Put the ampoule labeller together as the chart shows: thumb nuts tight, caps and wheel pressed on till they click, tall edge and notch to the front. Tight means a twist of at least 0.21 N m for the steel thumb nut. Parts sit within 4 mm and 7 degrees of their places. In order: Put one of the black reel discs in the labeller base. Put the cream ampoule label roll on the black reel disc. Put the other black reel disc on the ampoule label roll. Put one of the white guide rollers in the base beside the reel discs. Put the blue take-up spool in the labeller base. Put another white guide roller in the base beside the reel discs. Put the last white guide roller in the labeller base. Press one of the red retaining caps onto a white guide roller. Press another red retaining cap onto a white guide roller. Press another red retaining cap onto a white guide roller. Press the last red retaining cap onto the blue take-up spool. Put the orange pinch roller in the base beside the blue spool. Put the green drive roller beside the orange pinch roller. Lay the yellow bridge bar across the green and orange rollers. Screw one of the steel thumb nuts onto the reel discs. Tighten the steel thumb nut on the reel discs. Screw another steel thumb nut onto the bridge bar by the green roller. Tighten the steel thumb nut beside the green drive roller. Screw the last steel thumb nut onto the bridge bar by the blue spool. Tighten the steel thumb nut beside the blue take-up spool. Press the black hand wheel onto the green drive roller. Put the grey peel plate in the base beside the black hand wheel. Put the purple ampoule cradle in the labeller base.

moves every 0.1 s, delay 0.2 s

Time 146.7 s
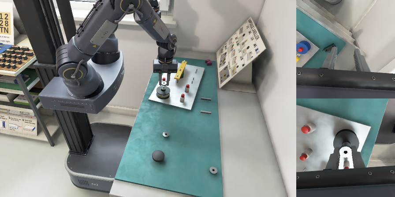C541 R520656457500600500400500501025e483541417 L508634563500600500466500594038e450524551

R498503500
hold
R499501499
hold
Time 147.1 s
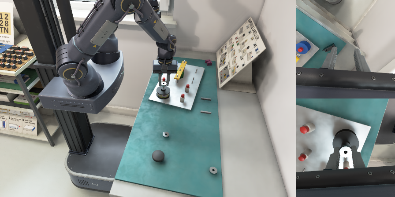C541 R520657458500600500400500501025e484541417 L508634563500600500466500594038e450524551

hold
R499499500
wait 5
R499500500
R499501500
R499502500
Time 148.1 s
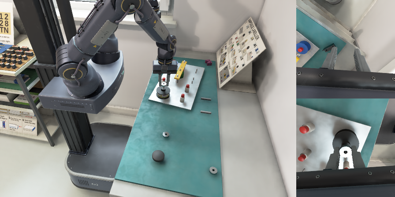C541 R520657458500600500400500501025e484541418 L508634563500600500466500594038e450524551

R499502500
R499502500
R499501499
R499500499
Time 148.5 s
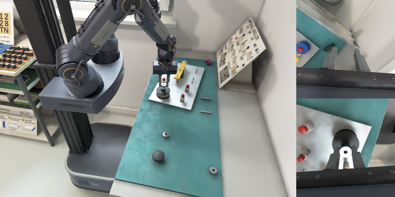C541 R520658458500600500400500501025e485542418 L508634563500600500466500594038e450524551

hold
hold
R499501499
R499503499
R499503500
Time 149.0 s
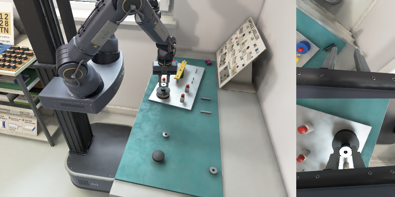C541 R520659458500600500400500501025e485542418 L508634563500600500466500594038e450524551

R499502500500503500500
R499501499500522500500
R498501499500543500500
R498501500500554500500
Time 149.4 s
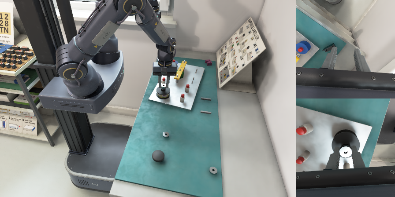C541 R520660458500600500400500506025e486543419 L508634563500600500466500594038e450524551

R498501500500556501500
R498501500500556501500
R498501500500557501500
R498501500500557501500
